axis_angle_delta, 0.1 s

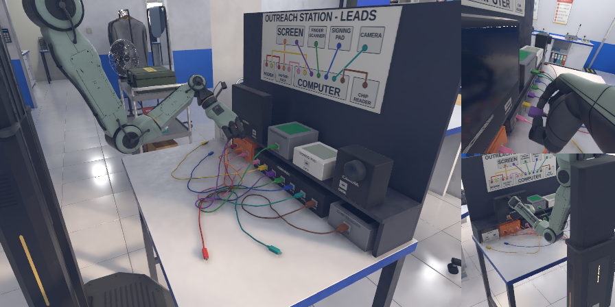R 617 34 147, 45 -1 -89, 3 -100 3, 6, tips 21 39 128, 25 73 131, 8 54 76, -14 52 67. Camera 172 -937 566, 35 84 -42, 92 -39 -1

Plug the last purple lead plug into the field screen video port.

position: 2.0 0.2 0.0; rotation: -0.40 0.13 0.91 0.5; gripper: 0.0; thumb: 0.4 2.3 -1.2; index: 0.4 -2.4 -1.5; middle: 0.0 0.0 0.0; ring: 0.0 -0.1 0.1
